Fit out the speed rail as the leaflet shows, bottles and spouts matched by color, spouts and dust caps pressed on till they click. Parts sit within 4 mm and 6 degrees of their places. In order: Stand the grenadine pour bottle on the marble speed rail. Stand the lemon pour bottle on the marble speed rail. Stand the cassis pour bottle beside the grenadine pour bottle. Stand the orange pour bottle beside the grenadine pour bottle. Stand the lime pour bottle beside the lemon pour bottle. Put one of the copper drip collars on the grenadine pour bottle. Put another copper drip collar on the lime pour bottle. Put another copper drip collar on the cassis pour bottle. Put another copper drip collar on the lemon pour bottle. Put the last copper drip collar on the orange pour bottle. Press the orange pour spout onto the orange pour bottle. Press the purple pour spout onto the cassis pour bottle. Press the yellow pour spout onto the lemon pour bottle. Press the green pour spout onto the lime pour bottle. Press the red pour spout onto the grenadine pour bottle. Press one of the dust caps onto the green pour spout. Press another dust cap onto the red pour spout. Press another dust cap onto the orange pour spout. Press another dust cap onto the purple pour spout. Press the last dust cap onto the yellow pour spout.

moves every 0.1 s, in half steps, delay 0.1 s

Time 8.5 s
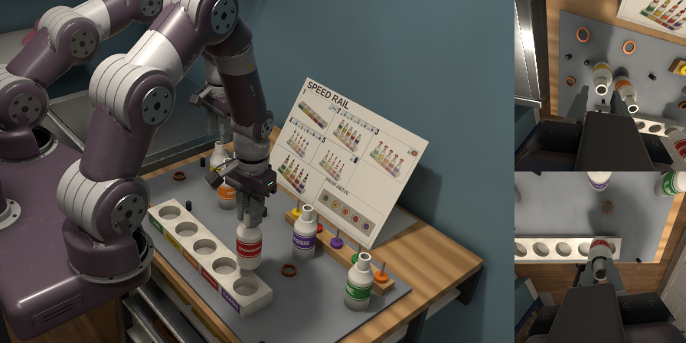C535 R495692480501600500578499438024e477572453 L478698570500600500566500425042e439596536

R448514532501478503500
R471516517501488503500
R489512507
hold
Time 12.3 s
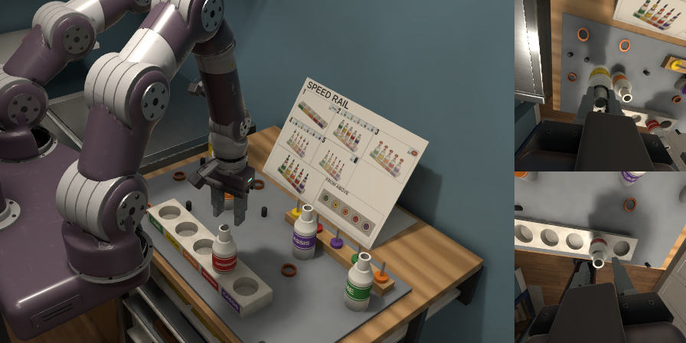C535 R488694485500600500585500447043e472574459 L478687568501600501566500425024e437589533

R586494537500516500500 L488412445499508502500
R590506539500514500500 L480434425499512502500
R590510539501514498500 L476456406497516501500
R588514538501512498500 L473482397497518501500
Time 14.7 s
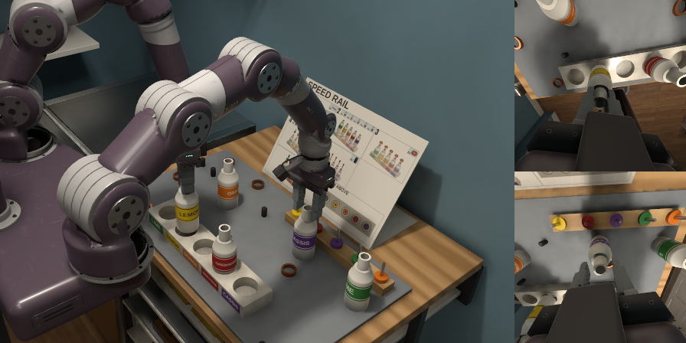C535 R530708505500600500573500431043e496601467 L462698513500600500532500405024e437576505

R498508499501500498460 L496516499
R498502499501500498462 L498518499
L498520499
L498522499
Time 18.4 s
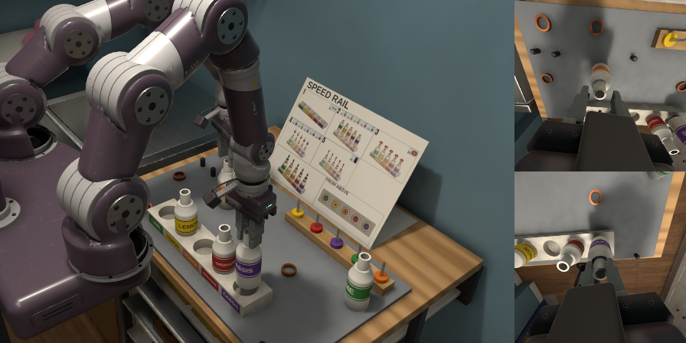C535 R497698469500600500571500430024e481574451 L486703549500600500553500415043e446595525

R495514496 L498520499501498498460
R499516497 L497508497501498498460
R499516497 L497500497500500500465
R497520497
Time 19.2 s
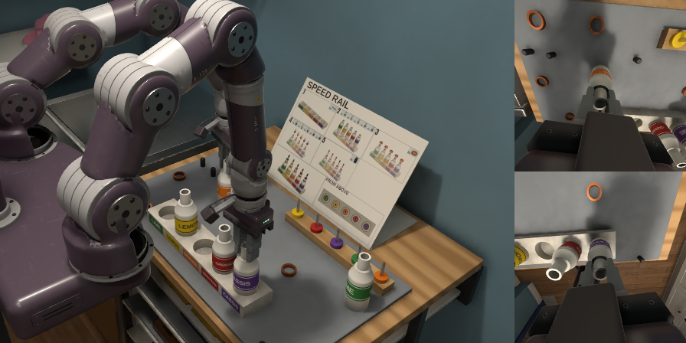C535 R497706468500600500571500430024e485581454 L486708549500600500553500415024e447598526

R498506499500500500519
hold
hold
hold
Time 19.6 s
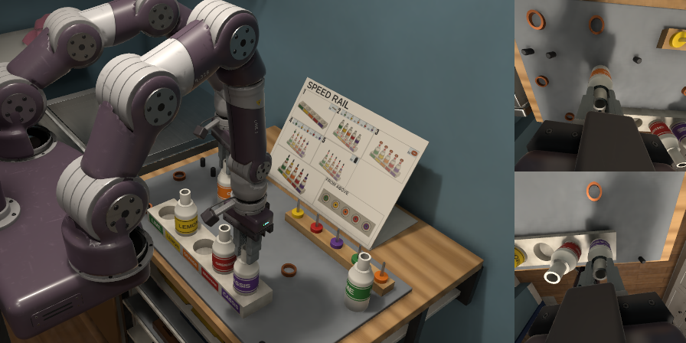C535 R497708468500600500571500429024e485582455 L485708549500600500553500415024e447598526

hold
hold
R498496499 L498496499
R499482497 L498484499
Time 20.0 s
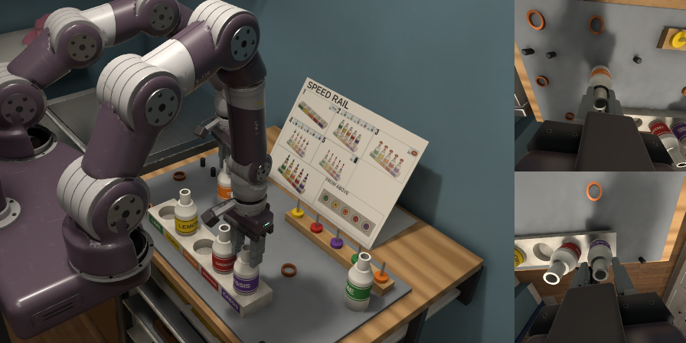C535 R497708468500600500571500430043e485582455 L486708549500600500553500415024e447598526

R499462497 L498468495
R501444498500502500500 L495454473500506500500
R508436496500504500500 L491448448500510500500
R540446495500510500500 L488454426500516500500
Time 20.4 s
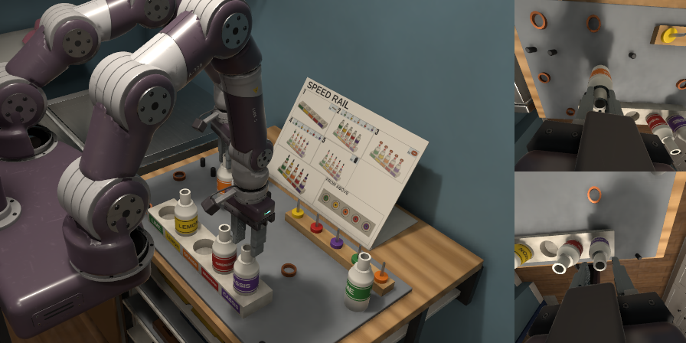C535 R497699468500600500570500429043e482576452 L485701546500600500551500414024e445593524

R574464495500518500500 L484468407500520500500
R598484495500522500500 L485480399499522502500
R608498494498524499500 L486486397497524501500
R612506496498522499500 L484490397497526501500
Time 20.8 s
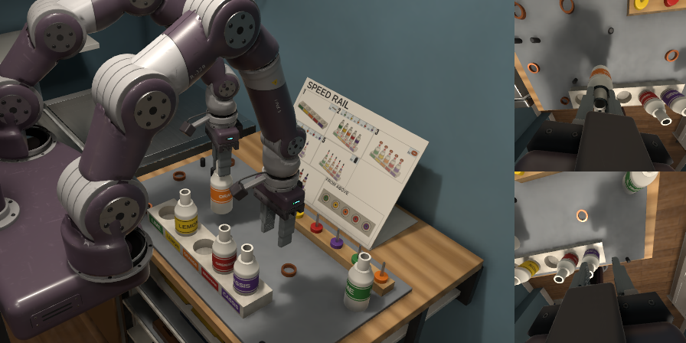C535 R514693467500600501560501420043e486573446 L482695526500600501537501407024e443583512

R610510495499520497500 L481494398497528501500
R608514494499518497500 L483496405498526499500
R608516494501514498500 L484498415498524499500
R601518496501512498500 L488500438497518501500
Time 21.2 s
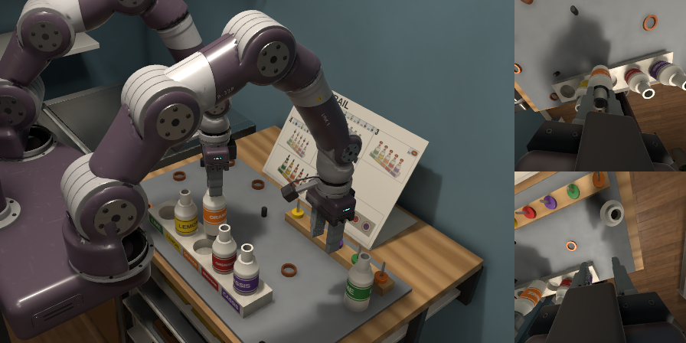C535 R538695467499600500548500412043e498582444 L479694505501600501519501402024e442578500

R591518496499512497500 L492500463497512501500
R566514498499508496500 L495500483
R538508501501504496500
R515502501
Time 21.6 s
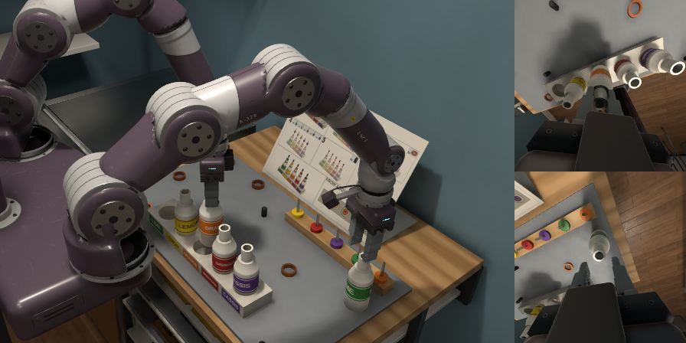C535 R556699466499600500542500409043e508594443 L478694498500600500511500401024e442577494

L494498500
R498498499
hold
R498502499
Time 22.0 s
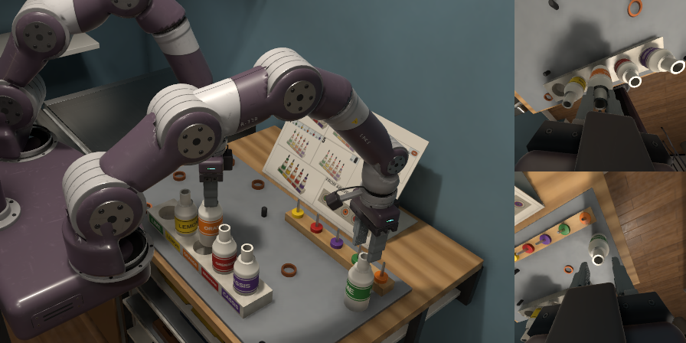C535 R557699466500600500541500409043e509596443 L478694498500600500511500401024e442577494

R497512503 L492504499
R496522505 L484510498
R497534503498498499500 L480514497
R499540502 L482512498501500498500
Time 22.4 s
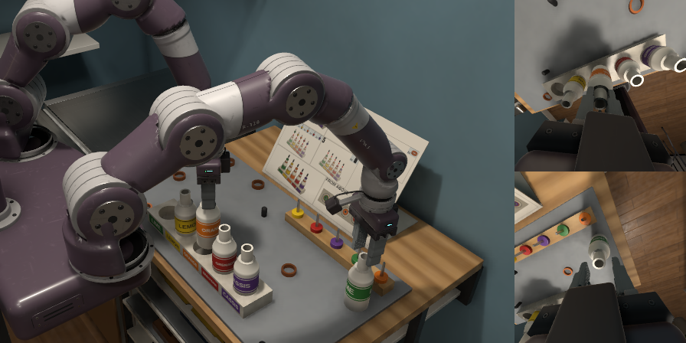C535 R557703466500600500542500409043e510598444 L476696497500600500511500401024e442578494

R497534501 L487512500
R497520501501500498460 L492514499
R497508501501500498460 L496516501
R497500501500500500460 L496518501
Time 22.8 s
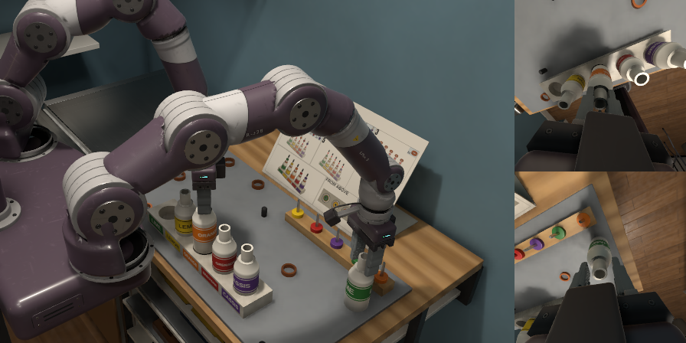C535 R557710467500600500542500409028e512603445 L474700497500600500511500401024e443579494

R496498499500500500490 L496520501
R498498499500500500490 L498520499
R498498499500500500490 L498518499
L498514499
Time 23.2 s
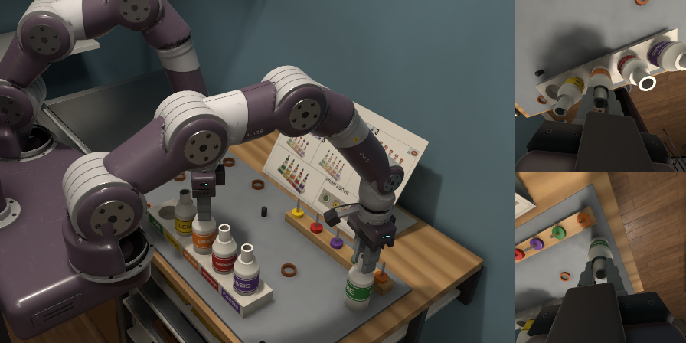C535 R557710467500600500542500409024e512604445 L474704497500600500511500401024e446583495

L496510499
L496508499500500500519
hold
hold
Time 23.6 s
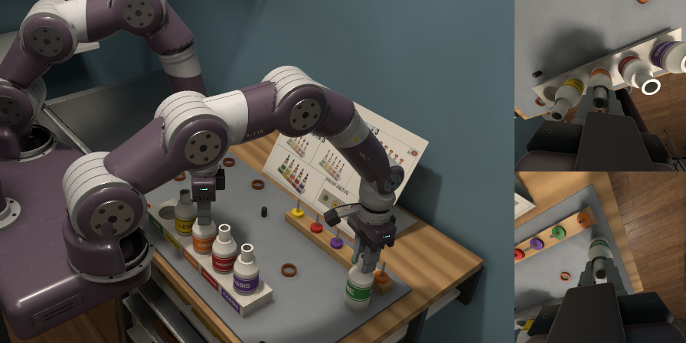C535 R557710467500600500542500409024e512604445 L474707497500600500511500401041e447585494

hold
R496496501 L497496501
R496484501 L497482501
R492466504 L497464501
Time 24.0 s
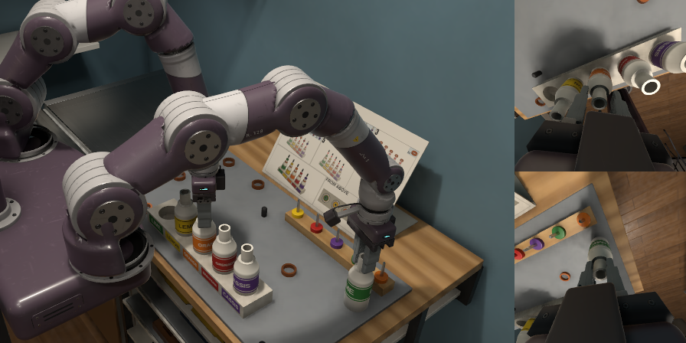C535 R557710467500600500542500409024e512603445 L474706497500600500511500401043e447585495

R473448516500494500500 L495448502
R449436529500488500500 L494436511500496500500
R431434539500484500500 L487438536500488500500
R420440546499482502500 L481444565500478500500
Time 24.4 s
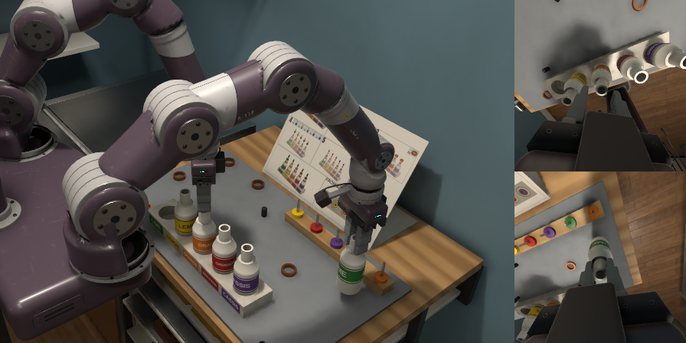C535 R550698471501600500547500412024e507594446 L474694499501600500513500401043e441577495

R414444550499480502500 L477454587499470502500
R413448552499478502500 L476462598499468502500
R413452552499476502500 L472468601502466501500
R411454553499474502500 L472472601502466501500
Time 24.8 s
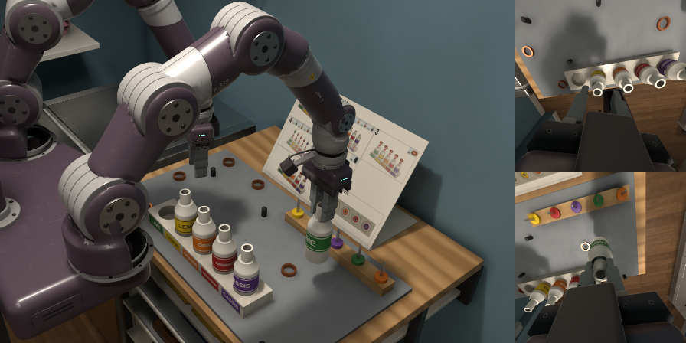C535 R533687482501600500560499420024e494581450 L469685518501600499534499406043e433570504

R409456552501474503500 L472472601502466501500
R407458552501474503500 L472476602502466501500
R407462552499472502500 L471478604502468501500
R408464554499470502500 L473478605502470501500
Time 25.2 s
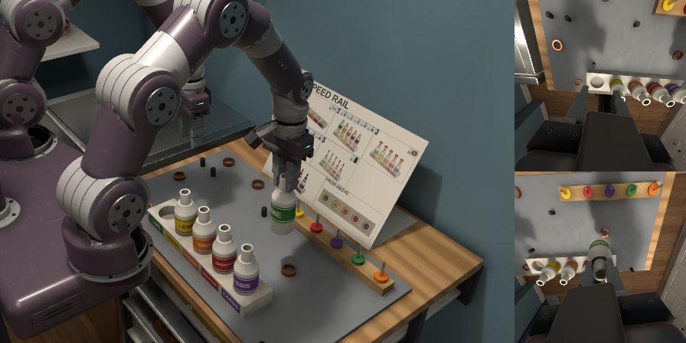C535 R513678493501600500575499434024e481573454 L463679540501600499557499418043e427569515

R408468554501470503500 L474480603503472503500
R408470554501470503500 L474482603503472503500
R406472554499470502500 L472484602502474501500
R406476555500470500500 L472484602502476501500
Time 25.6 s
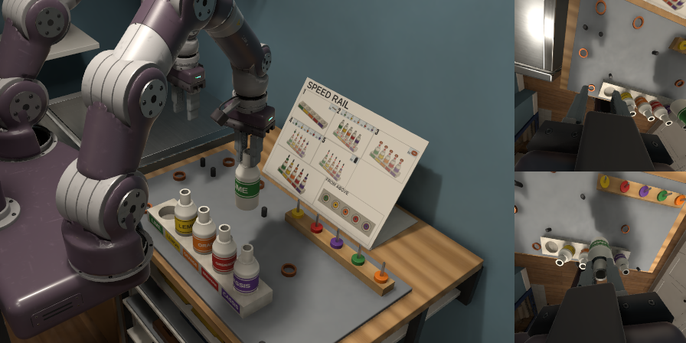C535 R493671505501600500588499452024e469569457 L458675563500600499573500432043e422571525

R406482555502470501500 L474486597502478501500
R406486555501470503500 L478486586502482501500
R404494555501470503500 L485490560502488501500
R406502555501472503500 L490494535502492501500
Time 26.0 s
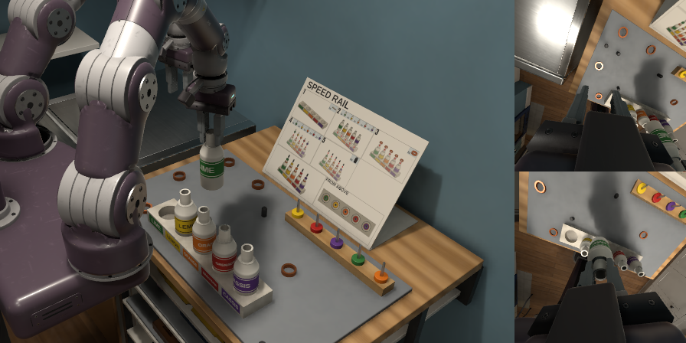C535 R473668517501600500596499473024e459569462 L453672583500600499582500443043e420576536

R408516554502474501500 L495496515
R412534549502476501500
R428558542501480503500
R445578534501486503500
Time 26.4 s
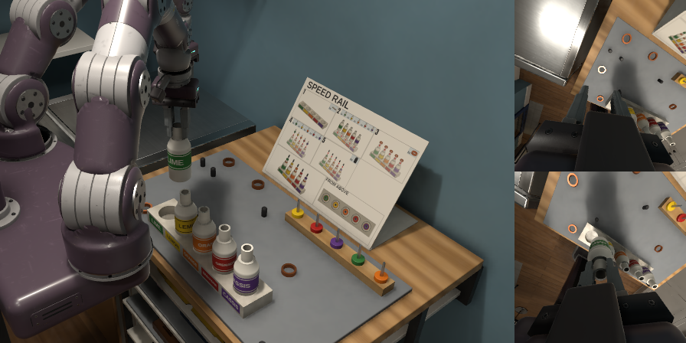C535 R453674529501600500600499491024e450574470 L452672586500600500584500445043e419578538

R468590518502492501500
R488588504
R496564499
R499540496
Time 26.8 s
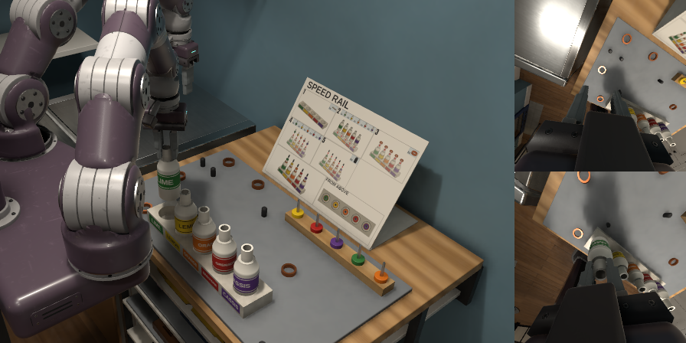C535 R448692532500600499600500496024e447586480 L452672587500600500584500445043e419578538

R499518497
hold
hold
hold
R501498496
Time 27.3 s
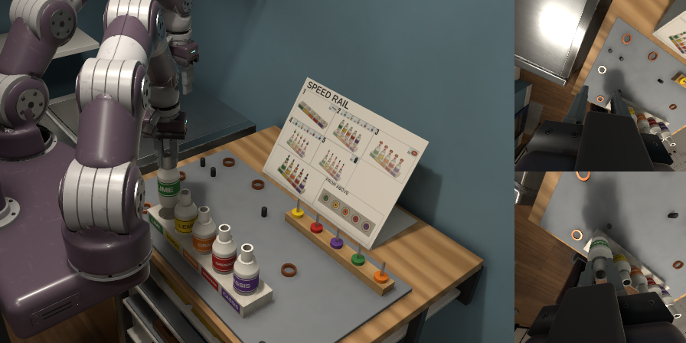C535 R447696532500600500600500496024e447590482 L452672587500600500584500445043e419578538

hold
R502496494 L500498494
hold
L502496494
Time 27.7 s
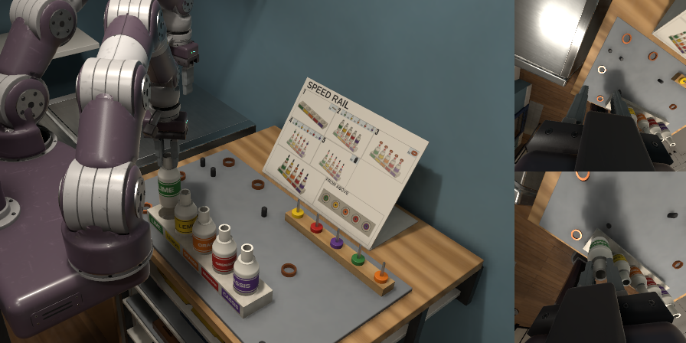C535 R448696532500600500600500496024e447589481 L452672586500600500584500445043e419578538

L501496496
hold
R499500496
R498506489
R496510482
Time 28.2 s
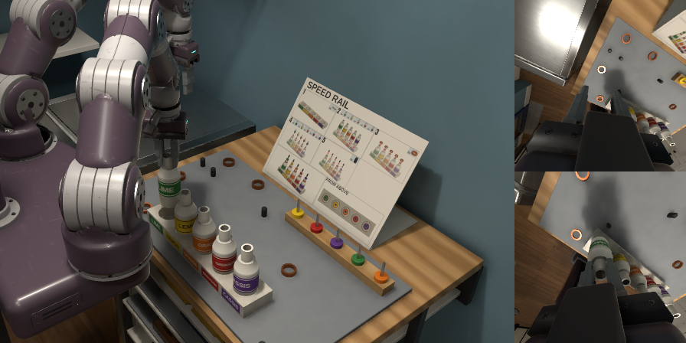C535 R448696532500600500600500496024e447589481 L452672586500600500584500445043e419578538

R497512480
R498512482
R498514487
R499514491
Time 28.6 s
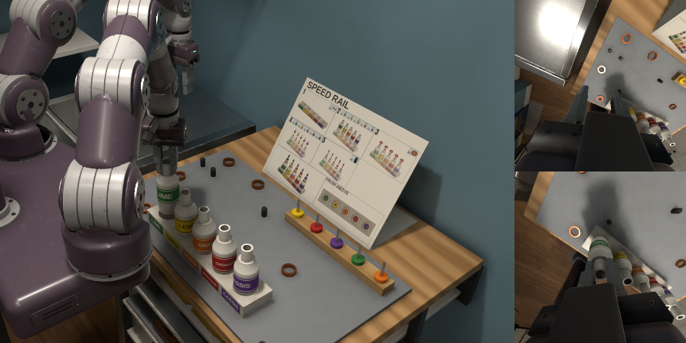C535 R447699529500600500600500496024e447589481 L452672586500600500584500445043e419578538

R499516496
R499518497
R499520497
R499520496
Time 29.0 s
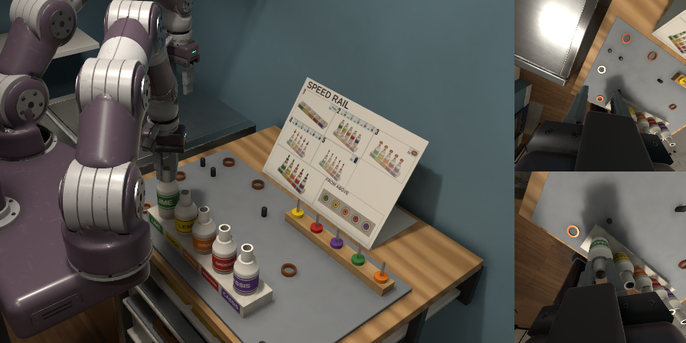C535 R447703528500600500600500496024e447592482 L452672586500600500584500445043e419578538

R499518496
R501514498
R501510498
R499506497500498500519
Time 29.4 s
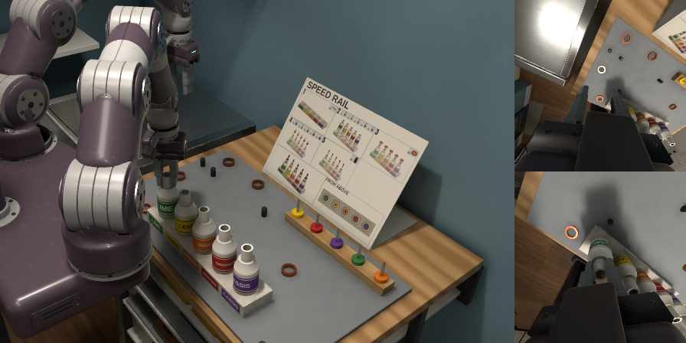C535 R447707528500600500600500496024e447595484 L452672586500600500584500445043e419578538

hold
R499500497500500500500
hold
R501500496 L497498497
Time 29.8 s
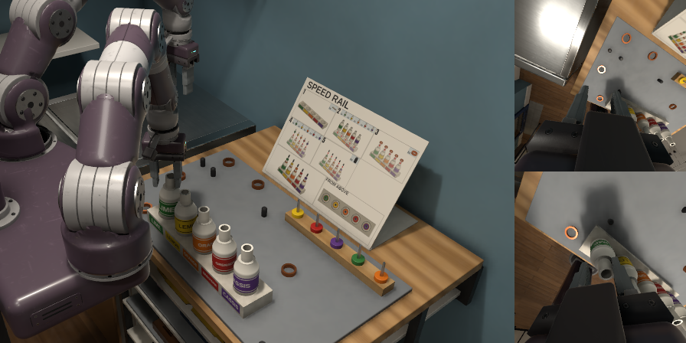C535 R447708528501600500600499497042e447596484 L452672586500600500584500445043e419578538

R501488496 L488498498500498500500
R499472496 L475498499501494498500
R499452496 L451496501503488499500
R494442498500498500500 L431496503502484501500
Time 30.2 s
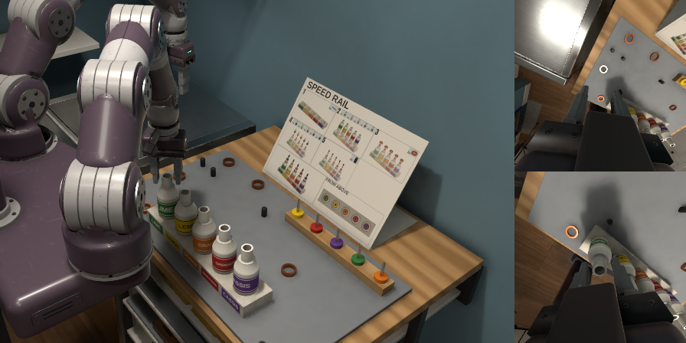C535 R447704528500600500600500497043e447594483 L448672587500600500585500448043e417577538

R480450510500492500500 L427496503500484500500
R464468523500484500500 L435498502499486502500
R450496537500476500500 L454498503499490502500
R444522544500470500510 L472498501500494500500
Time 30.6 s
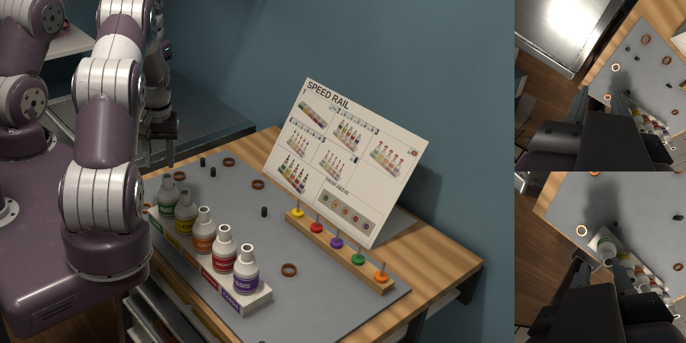C535 R442695532500600500600500505043e444589481 L434672588500600500591500458043e410573538

R446550538500468500500 L487498500
R455572531502468501500
R469588521502472501500
R483594511502480501500
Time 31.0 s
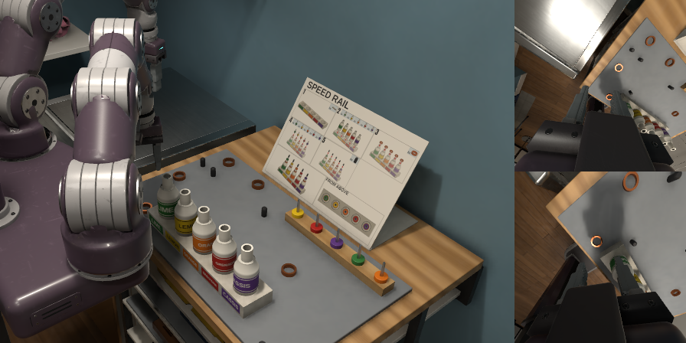C535 R431708540501600499596499528053e438601487 L431672589500600500591500459043e408573538

R492590504502488501500 L499498496
R496578499502494501500
R499554496
R499532496
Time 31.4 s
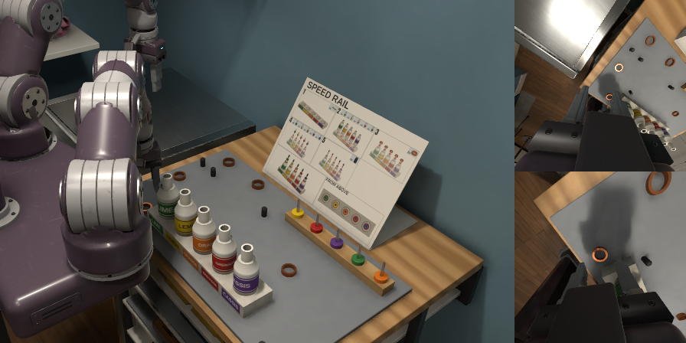C535 R429726541501600499593500536053e436618492 L431672588500600500591500459043e408572538

R501514498
hold
hold
hold
hold
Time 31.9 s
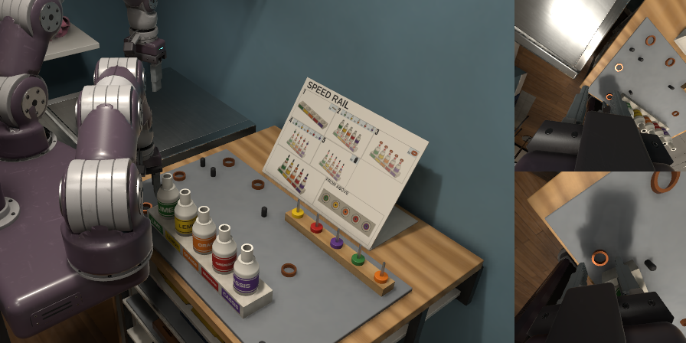C535 R430729541500600500593500536053e436622492 L431672588500600500591500459043e408572538

hold
R499498497
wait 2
R499510497
R499520496
R499530496
R499536496
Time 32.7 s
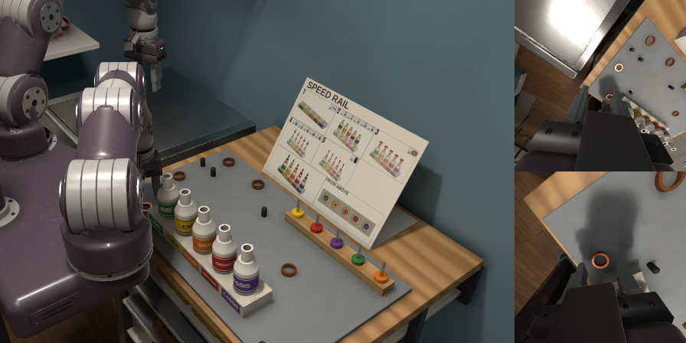C535 R429732541500600500593500536053e436624492 L431672588500600500591500459043e408572538

R499530496
R499518496
hold
R499500497
